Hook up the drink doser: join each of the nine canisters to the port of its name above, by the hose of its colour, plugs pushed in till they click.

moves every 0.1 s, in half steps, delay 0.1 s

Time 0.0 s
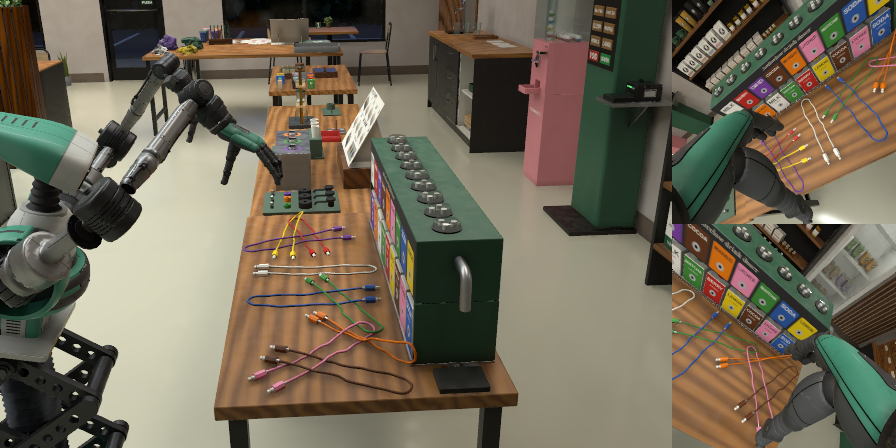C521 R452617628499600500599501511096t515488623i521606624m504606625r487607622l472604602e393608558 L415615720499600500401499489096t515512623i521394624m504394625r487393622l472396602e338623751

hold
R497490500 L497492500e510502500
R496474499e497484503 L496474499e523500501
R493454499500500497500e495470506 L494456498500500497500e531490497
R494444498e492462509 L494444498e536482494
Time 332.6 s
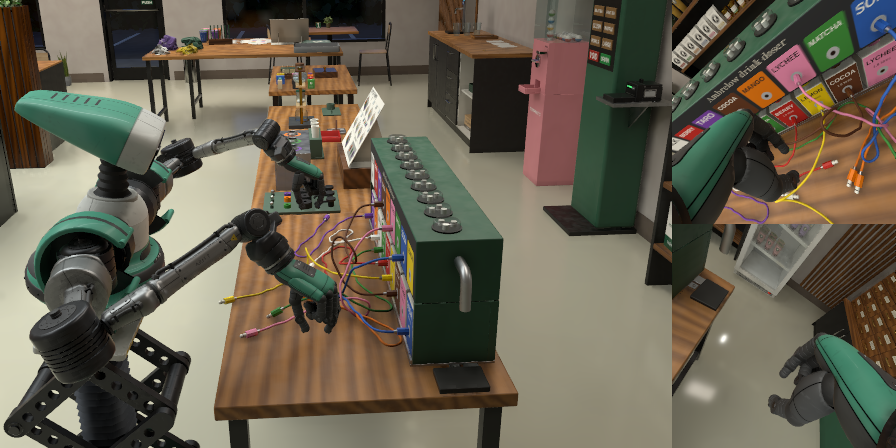C521 R490654523500600500599500487014t515527624i515567625m507543574r490540566l479539559e403631475 L482654688500600500403500477013t515473624i515433626m506456574r490460566l479461560e390631728

B500490499
B500490500
B500491500
B500492500
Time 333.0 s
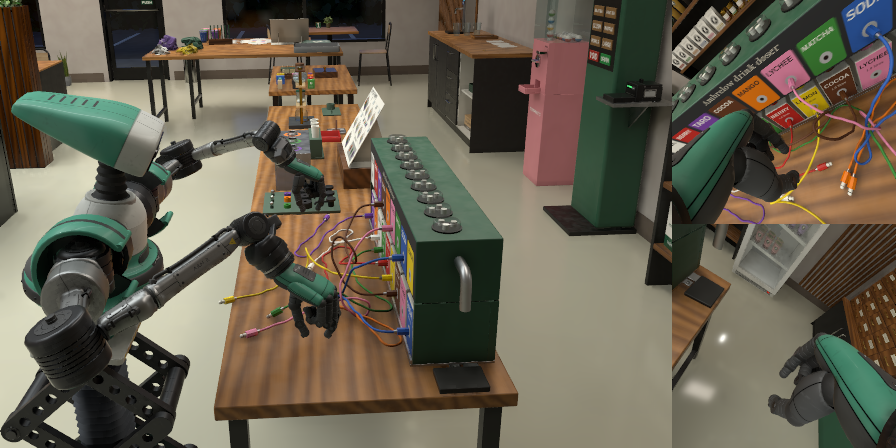C521 R490654520500600500599500487014t515527624i515567625m507543574r490540566l479539559e403631471 L482654685500600500403500477013t515473624i515433626m506456574r490460566l479461560e391631724

B500493500
B500493500
B500494500
B500495500
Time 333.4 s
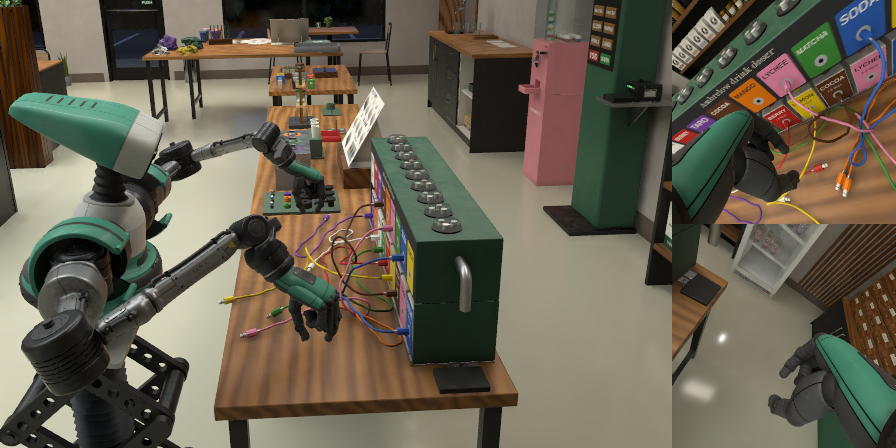C521 R490654517500600500599500487014t515527624i515567625m507543574r490540566l479539559e403631468 L482654682500600500403500477013t515473624i515433626m506456574r490460566l479461560e391631722

B500496500
B500497500
hold
hold
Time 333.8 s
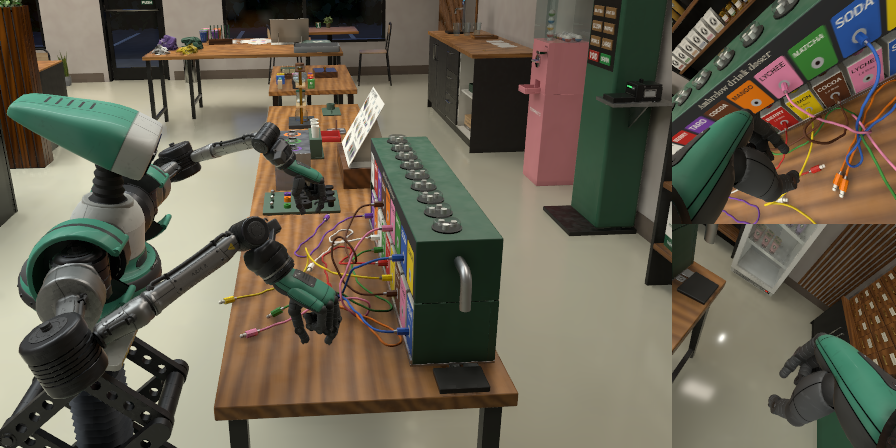C521 R491654515500600500599500487014t515527624i515567625m507543574r490540566l479539559e403631467 L482654680500600500403500477013t515473624i515433626m506456574r490460566l479461560e391631720

hold
hold
hold
hold
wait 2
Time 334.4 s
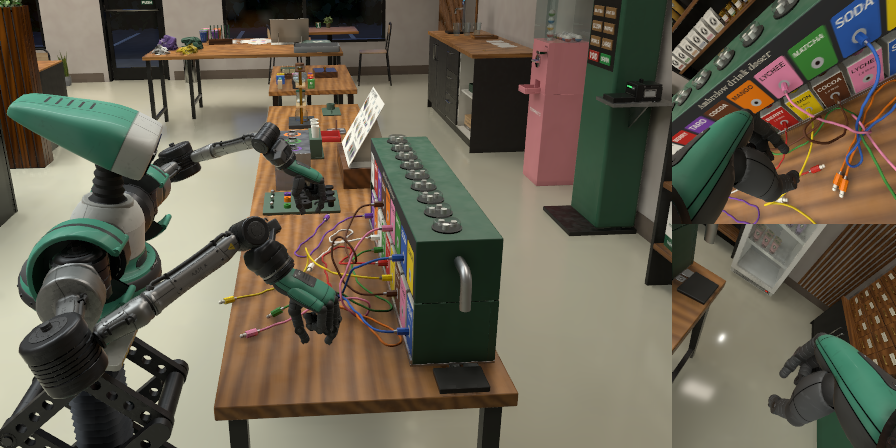C521 R491654515500600500599500487014t515527624i515567625m507543574r490540566l479539559e403631467 L482654680500600500403500477013t515473624i515433626m506456574r490460566l479461560e391631720

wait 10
L495490488496512499500
L487484471490528497500
L480490452484542497500
L474506437481552497500
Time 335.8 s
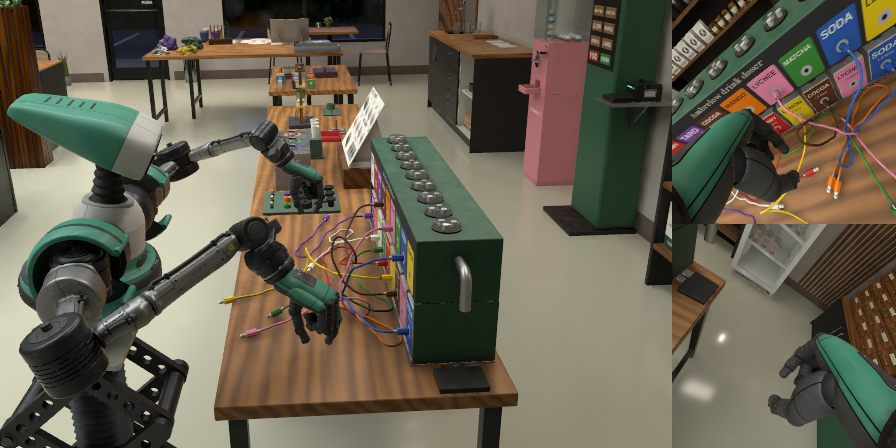C521 R491654515500600500599500487014t515527624i515567625m507543574r490540566l479539559e403631467 L480653673500600493400500498013t515473624i515433626m506456574r490460566l479461560e388631721

L469526425479558501500
L467544415477562502500
L463562413476562504500
L463574413476560506500
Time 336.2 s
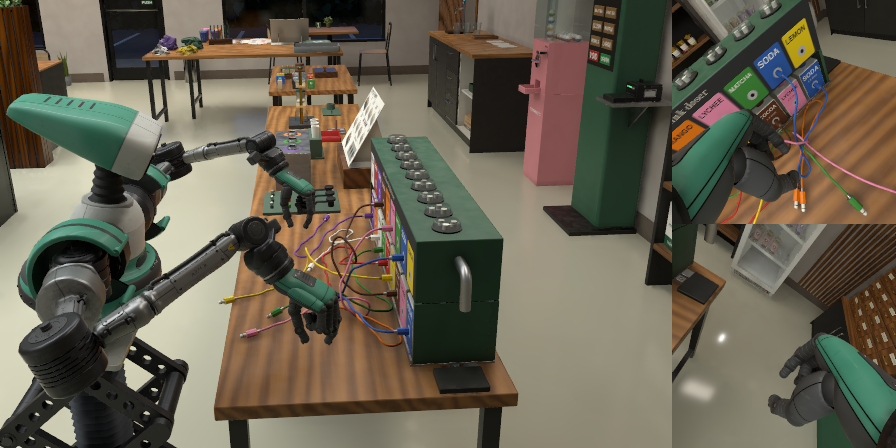C521 R491654515500600500599500487014t515527624i515567625m507543574r490540566l479539559e403631467 L472662656492597479408501539013t515473624i515433626m506456574r490460566l479461560e384632721

L464584415478558508500
L465590419480556509500
L466598425483554512500
L465602432484550513500
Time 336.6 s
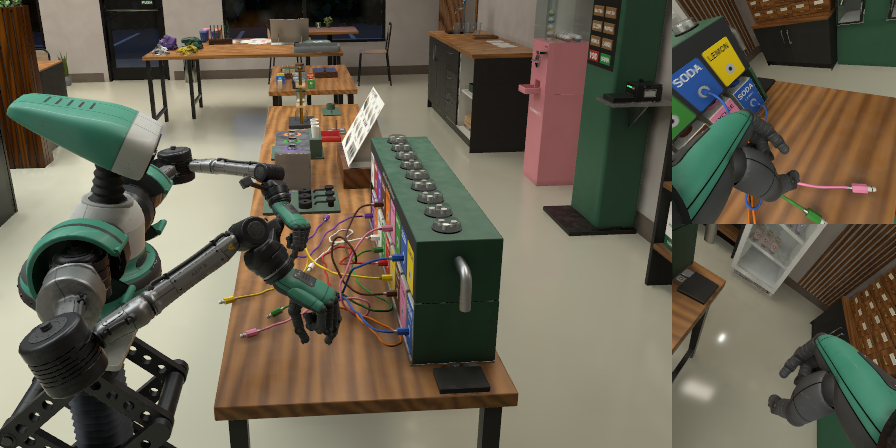C521 R490654515500600500599500487014t515527624i515567625m507543574r490540566l479539559e403631467 L465678642478594473426502568013t515473624i515433626m506456574r490460566l479461560e391636720

L465602439487546513500
L464598449488542511500e552534484
L467586465492534509500
L473568480495522506500
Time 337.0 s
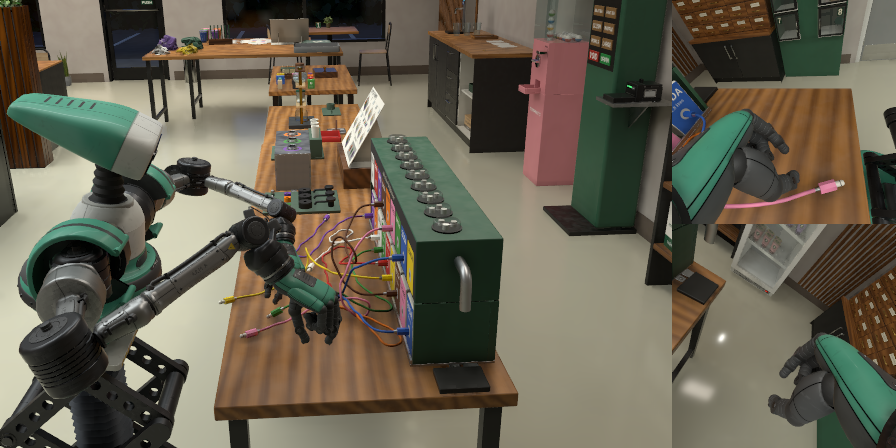C521 R491654516500600500599500487014t515527624i515567625m507543574r490540566l479539559e403631467 L458697632462589474449503586013t515473624i515433626m506456574r490460566l479461560e401643717

L481542492497512503500
L491516498
hold
hold
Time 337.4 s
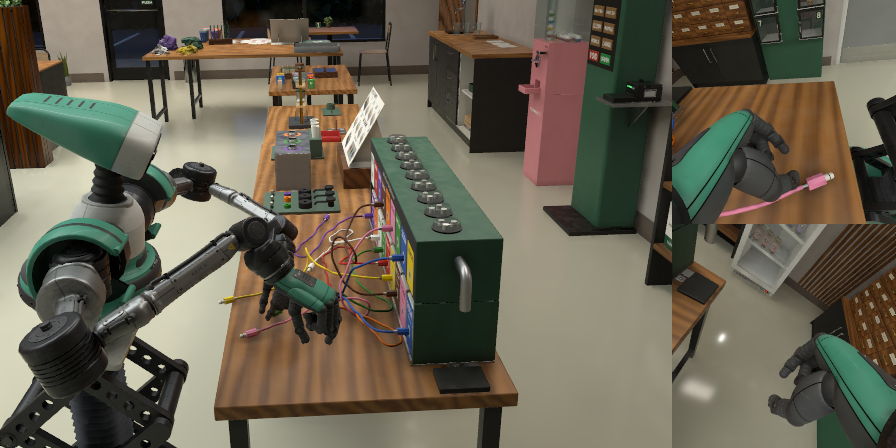C521 R491654516500600500599500487014t515527624i515567625m507543574r490540566l479539559e403631467 L455703630460588475454504589013t515473624i515433626m506456574r490460566l479461560e402645717

hold
L480516502
L462534505
L455550507
L466554506500502500500
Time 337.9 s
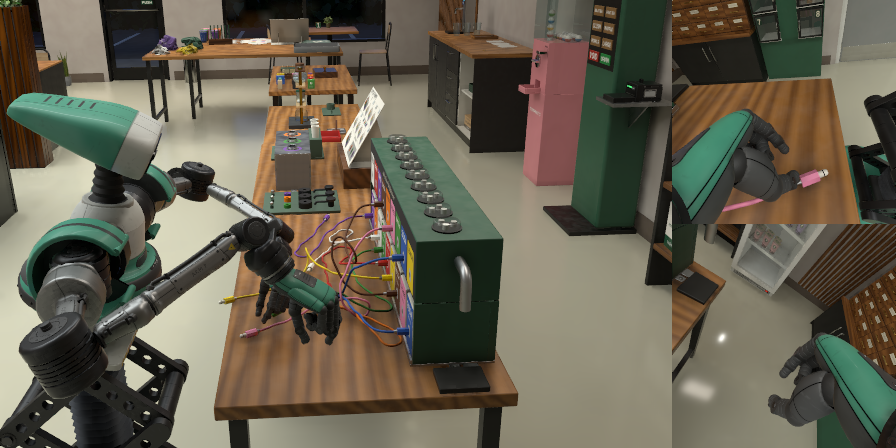C521 R491654515500600500599500487014t515527624i515567625m507543574r490540566l479539559e403631467 L450707631460588475453504588013t515473624i515433626m506456574r490460566l479461560e399645718

L482548503
L494536501
L501524498
L500518500
